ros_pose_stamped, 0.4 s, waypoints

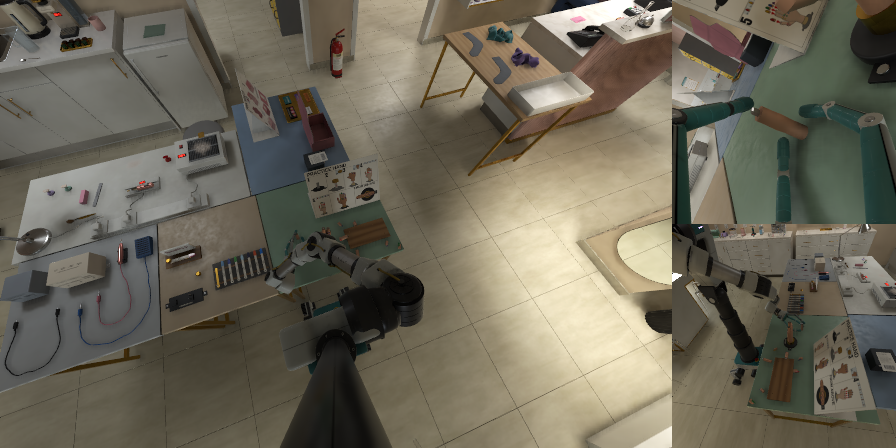R 524 37 32, 87 -41 -28, -28 8 -96, 54, tips 0 -47 199, 23 13 199, -24 13 199. Base. Camera 31 -21 1240, 37 -13 -92, -34 -94 0
pose: {position: {x: 0.5242, y: 0.0368, z: 0.0318}, orientation: {x: -0.446, y: 0.666, z: -0.512, w: 0.309}}
gripper: {position: 0.0539}
thumb: {thumb_x: 0.0000, thumb_y: -0.0466, thumb_z: 0.1993}
index: {index_x: 0.0232, index_y: 0.0133, index_z: 0.1994}
middle: {middle_x: -0.0236, middle_y: 0.0127, middle_z: 0.1993}
base: {forward: 0.0000, left: 0.0000, turn_left: 0.000}

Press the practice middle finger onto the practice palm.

pose: {position: {x: 0.5254, y: 0.0355, z: 0.0320}, orientation: {x: -0.488, y: 0.724, z: -0.419, w: 0.249}}
gripper: {position: 0.0538}
index: {index_x: 0.0240, index_y: 0.0126, index_z: 0.1986}
middle: {middle_x: -0.0236, middle_y: 0.0129, middle_z: 0.1993}
